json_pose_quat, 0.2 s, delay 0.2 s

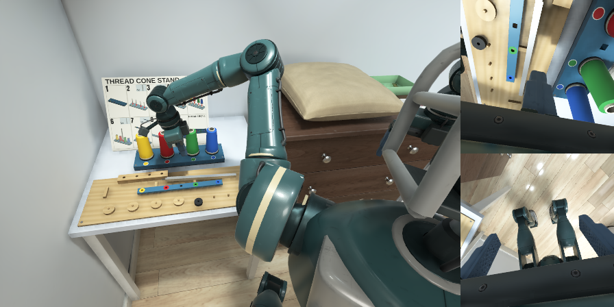R 352 -21 1063, 0 0 -100, 0 -100 0, 110. L 224 580 900, 14 -17 -97, 77 64 0, 0. Base. Camera -216 168 1417, 66 35 -66, 50 -87 4
{"right": {"position": [0.352, -0.021, 1.063], "rotation": [0.000, -1.000, 0.000, 0.000], "gripper": 0.110}, "left": {"position": [0.224, 0.580, 0.900], "rotation": [0.102, 0.421, 0.900, -0.046], "gripper": 0.000}, "base": [0.000, 0.000, 0.000]}

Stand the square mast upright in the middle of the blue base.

{"left": {"position": [0.220, 0.570, 0.862], "rotation": [0.148, 0.418, 0.893, -0.070], "gripper": 0.021}}
